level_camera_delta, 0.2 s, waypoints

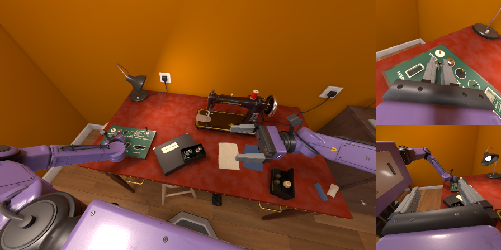R 155 362 226, -100 7 4, 4 -1 100, 94. L -438 655 456, -50 43 75, 83 0 56, 18. Base. Camera 695, 0 78 63, 100 0 0

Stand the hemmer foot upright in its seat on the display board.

R500500500 L499502500500500500500 B500500500
